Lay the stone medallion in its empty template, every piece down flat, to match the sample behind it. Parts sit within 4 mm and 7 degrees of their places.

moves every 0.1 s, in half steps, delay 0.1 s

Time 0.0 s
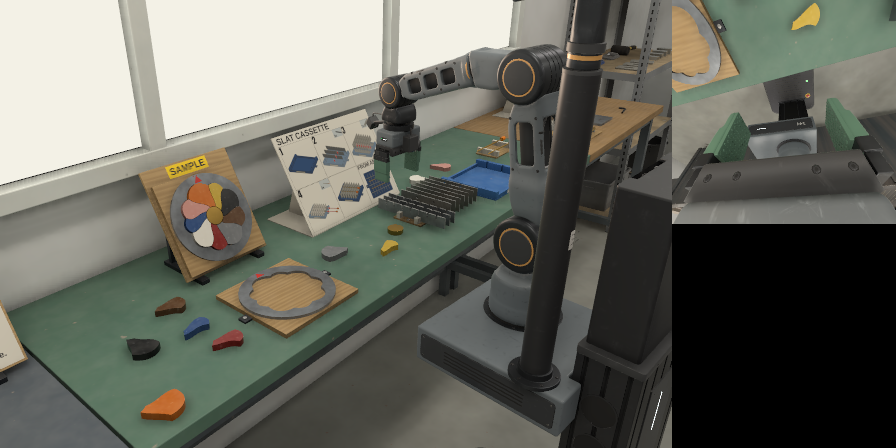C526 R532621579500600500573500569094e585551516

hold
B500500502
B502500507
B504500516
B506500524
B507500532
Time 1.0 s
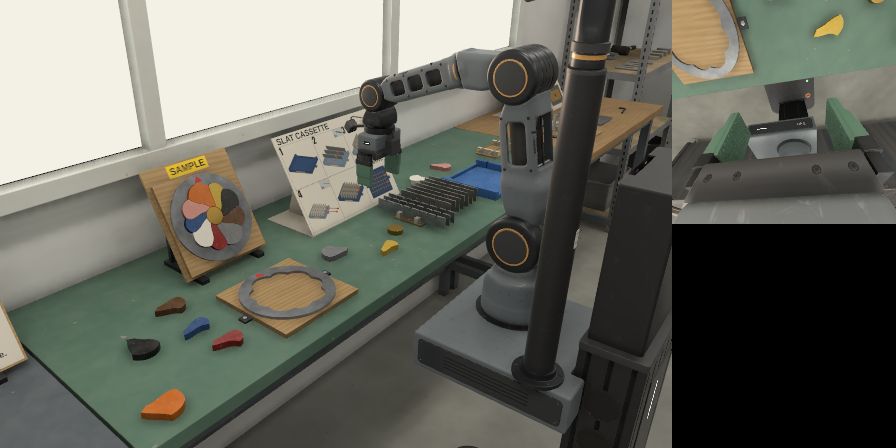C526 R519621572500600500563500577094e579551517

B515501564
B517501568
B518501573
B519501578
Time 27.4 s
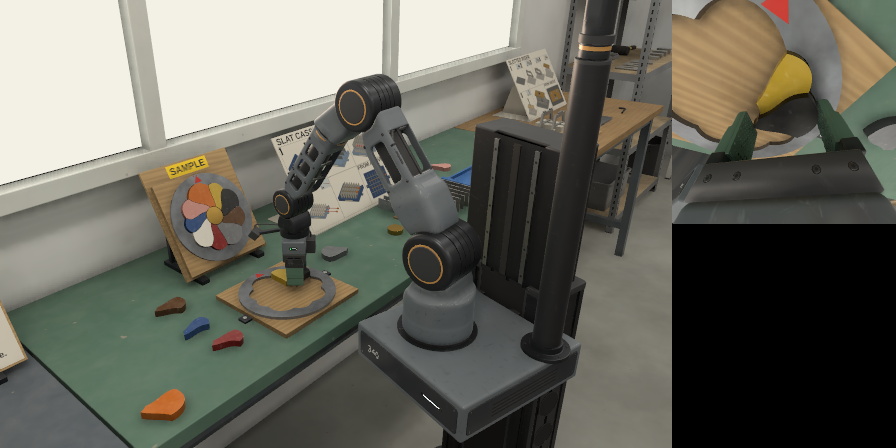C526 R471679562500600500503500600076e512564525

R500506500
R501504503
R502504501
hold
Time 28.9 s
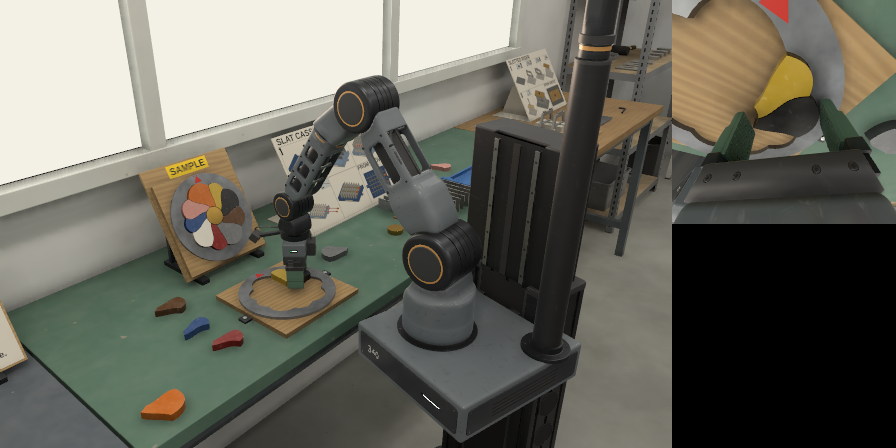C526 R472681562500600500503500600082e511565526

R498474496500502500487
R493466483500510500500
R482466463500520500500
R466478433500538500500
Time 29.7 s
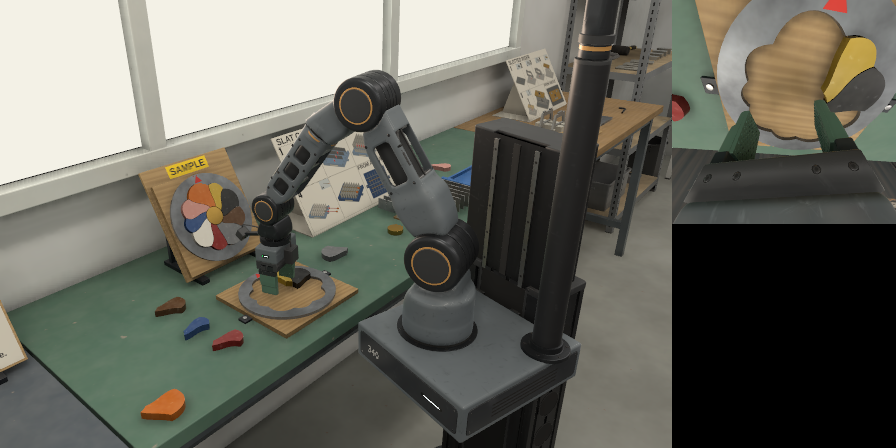C526 R459674537501600500551500586069e510560512

R443500382499568502500
R441500381499568502500
R441500381497568501500
R443502382497568501500
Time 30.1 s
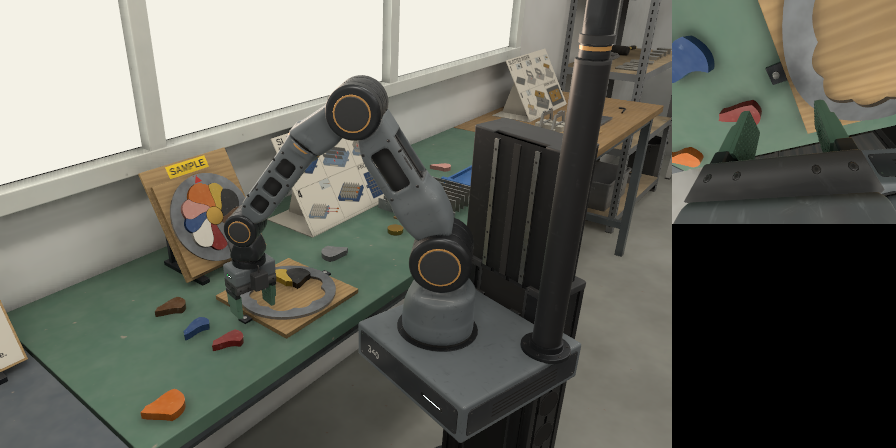C526 R448673512501600500586499552069e504562502

R442500384499568502500
R441500381499568502500
R441500381497568501500
R441502381497568501500
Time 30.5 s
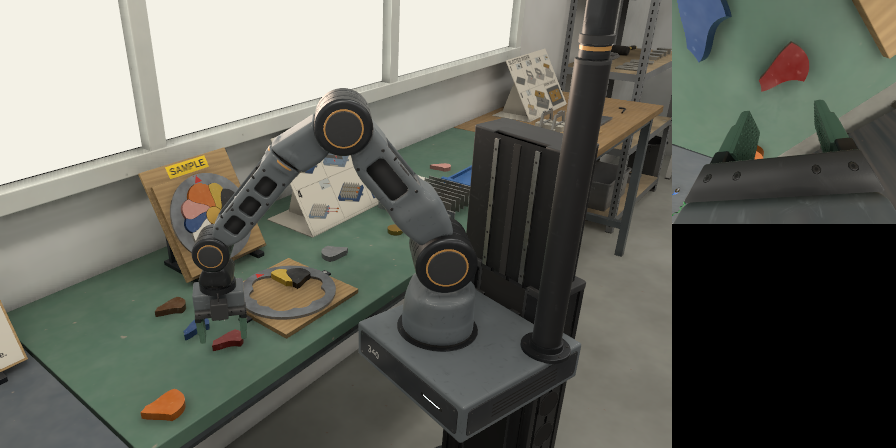C526 R436673488500600500600500505069e498566492

R442500384499568502500
R443500385499566502500
R446502392497562501500
R459510415497550501500
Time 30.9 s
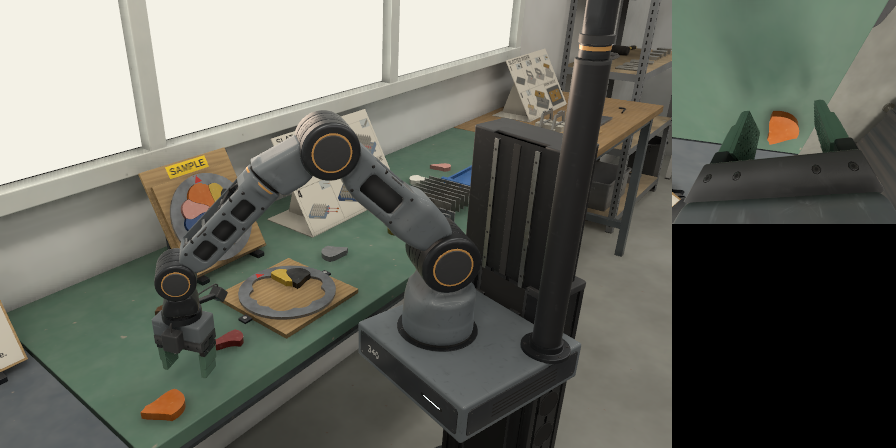C526 R425673464500600500591500459069e491573481

R471516443499534502500
R485520473499516502500
R494520491
R498512499
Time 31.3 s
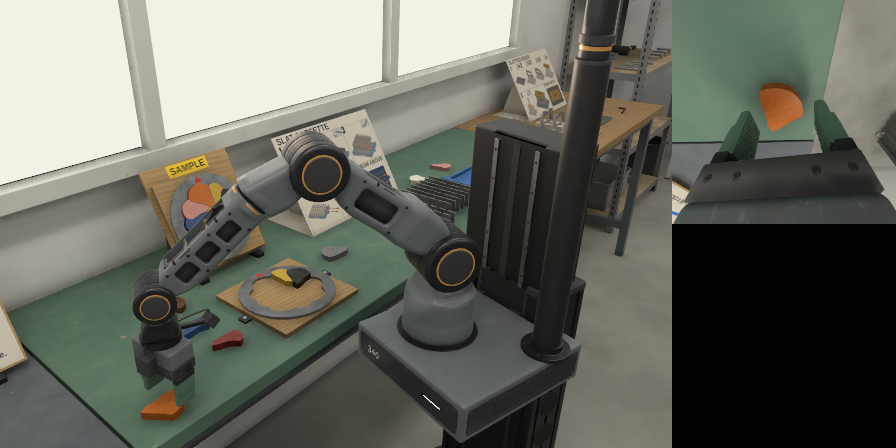C526 R421677457500600500583500445069e487578477

R500504500500500500500
hold
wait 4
R498508503
R495516504
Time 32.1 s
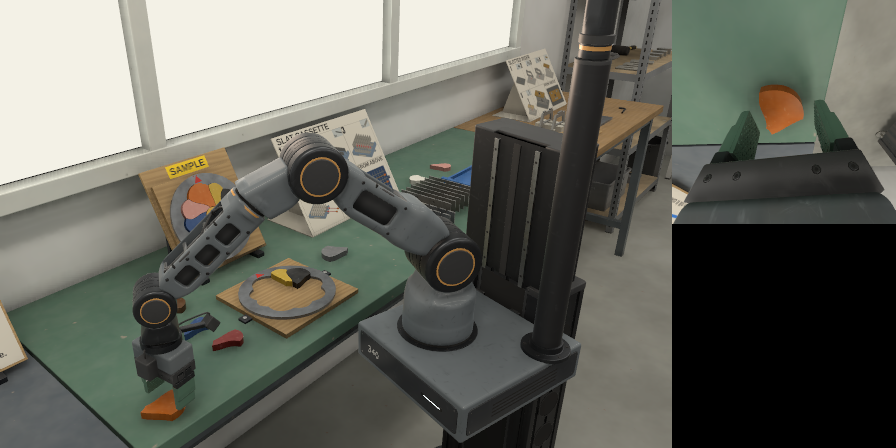C526 R421678457500600500583500445069e487579477

R496524502
R500522500
R502518501
R500512500500500500465
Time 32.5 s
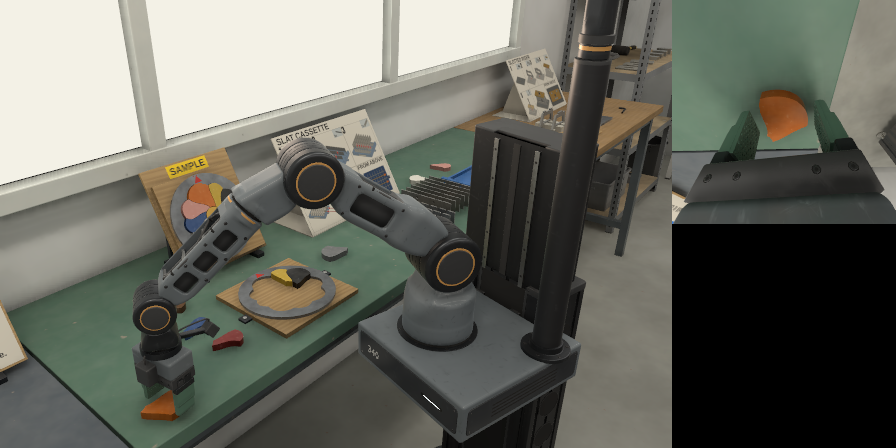C526 R420682457500600500583500445069e485581477

hold
hold
hold
hold
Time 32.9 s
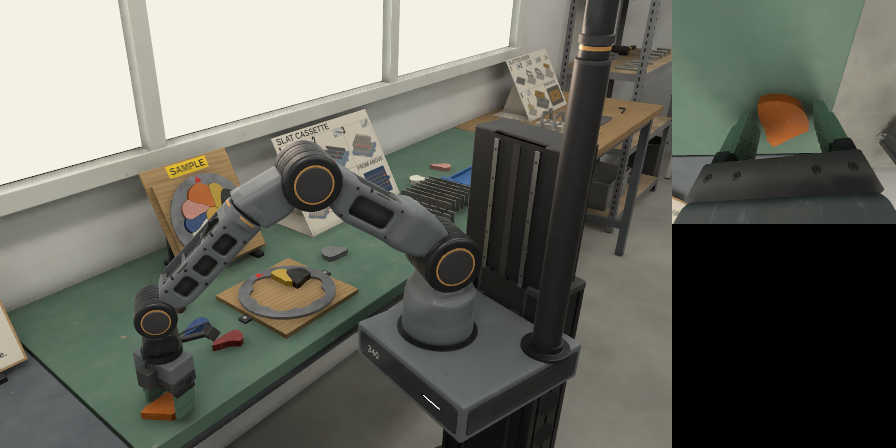C526 R420684457500600500583500445062e484582477

hold
hold
hold
R500488500
R502474501500498500500
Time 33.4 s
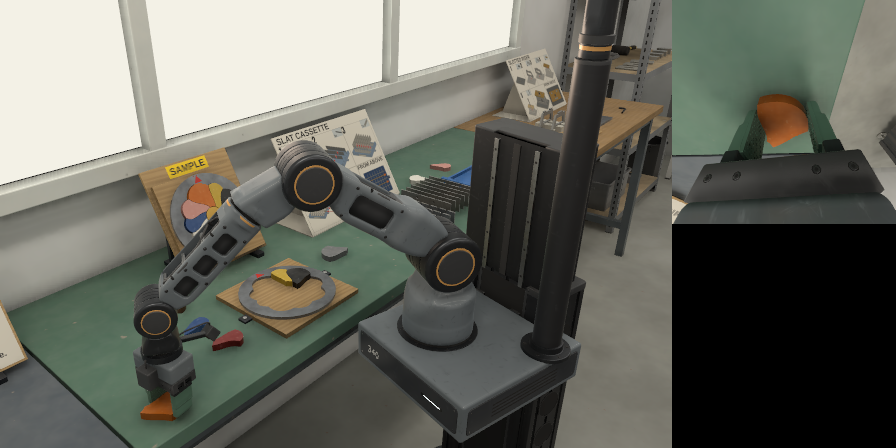C526 R420683457500600500584500445053e485581477

R505450511500492500500
R508436527500482500500
R517446560500458500500
R530472594501436498500
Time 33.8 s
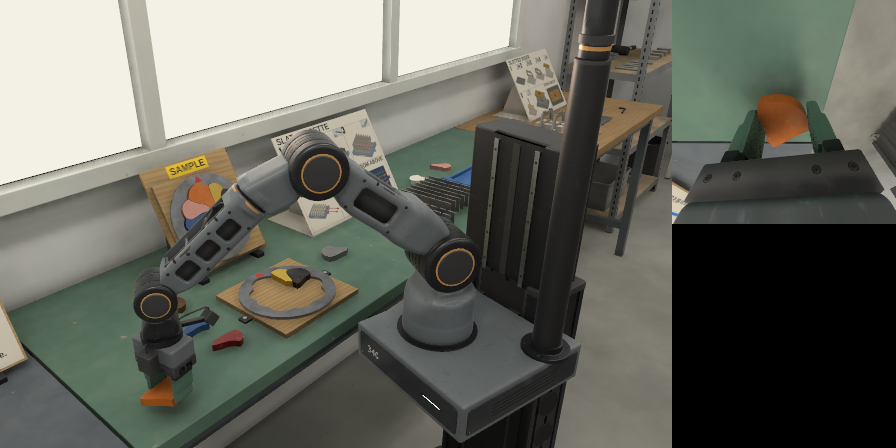C526 R421673461499600499589500454053e490574481

R537490618501420498500
R540496628500412500500
R541500631502408501500
R541500631503406499500
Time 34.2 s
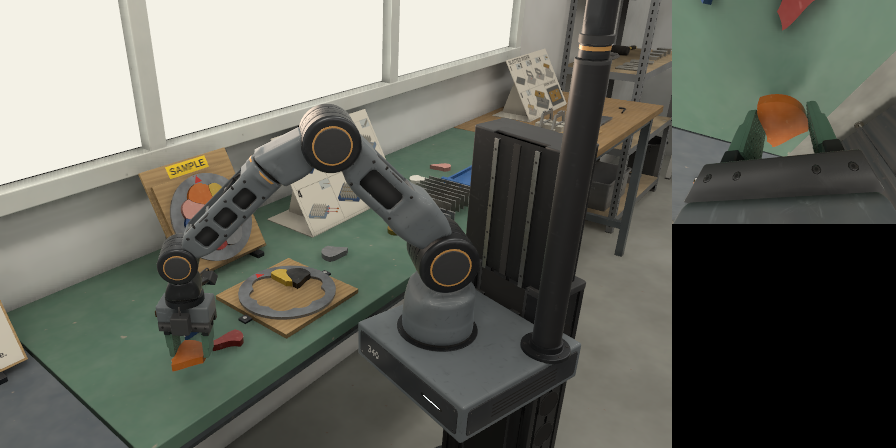C526 R428671482500600499600500502053e494569489

R542500632503406499500
R541500633501406498500
R541500633501408498500
R540500632503408499500
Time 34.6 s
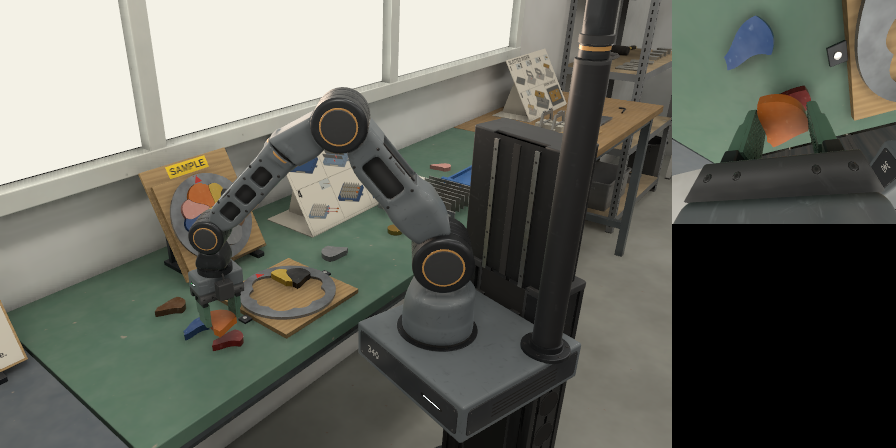C526 R436671509500600499577501564053e499565501

R542500632503406499500
R542500632503406499500
R539500629503410499500
R536500620501416498500
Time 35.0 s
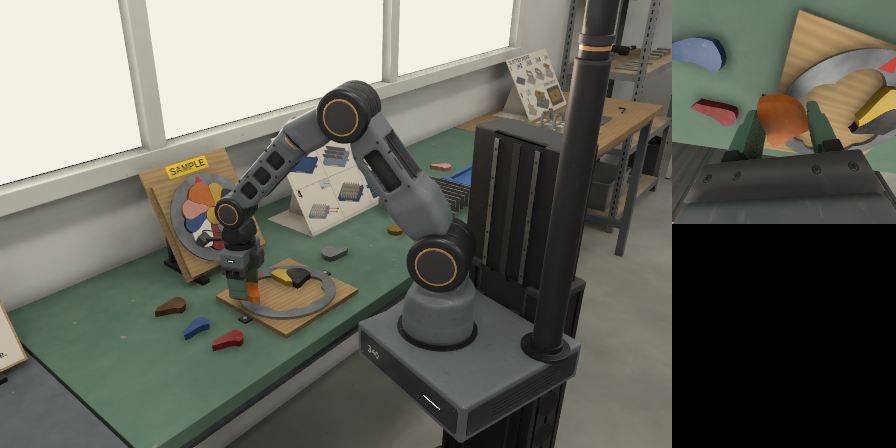C526 R445671537501600499520500598053e503565512

R530508594501434498500
R520516563500456500500
R507520532502478501500
R502520511
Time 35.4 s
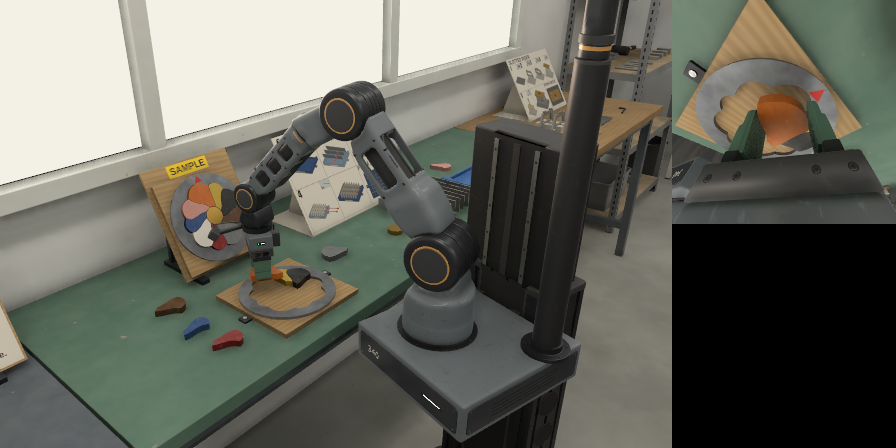C526 R451673556501600499472501596053e504567522

R499512502
R500506500500500500500
R500500500
hold
